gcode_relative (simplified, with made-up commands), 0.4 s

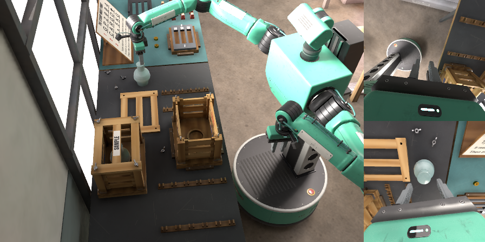R 674 -510 179, -1 0 -100, -9 -100 0, 66. L 354 298 271, 1 0 -100, 96 -26 1, 24. Base. Camera 980 956 1472, -21 -60 -77, -93 36 -2

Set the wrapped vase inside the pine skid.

T1 G91 G1 X3.4 Y0.5 Z0.7 A0.0 B-0.1 C0.5 S66.0
T2 G91 G1 X-0.4 Y0.0 Z0.1
